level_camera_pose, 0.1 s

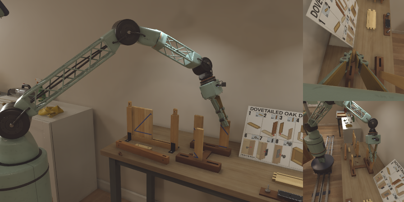R 413 481 1348, 39 89 -23, -52 0 -86, 11. Base. Camera 673, 0 26 97, 100 0 0
R603620587539589477448500414011 B500500500

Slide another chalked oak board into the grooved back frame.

R603616587539589477448500414000
